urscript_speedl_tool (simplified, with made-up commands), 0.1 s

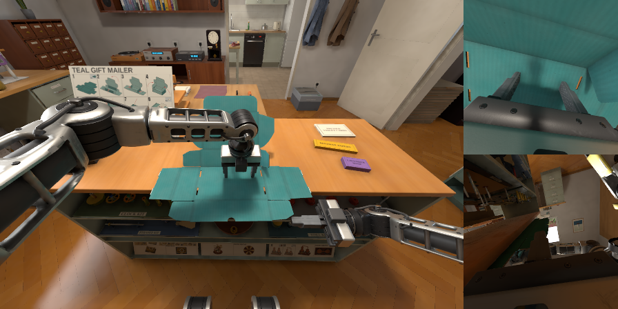R 182 434 200, -99 14 7, -7 0 -100, 0. L 26 399 348, 0 99 15, 100 0 1, 79. Base. Head 0 42. Camera 415, 0 67 74, 100 0 0

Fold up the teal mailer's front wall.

right: speedl(in_tool([-0.038, -0.002, 0.204, 0.00, 0.00, 0.00]), a=5)
right: rq_move(255)
left: speedl(in_tool([0.000, 0.000, 0.000, 0.00, 0.00, 0.00]), a=5)
left: rq_move(70)
set_base([0.000, 0.000, 0.00])
set_head([0.00, 0.00])
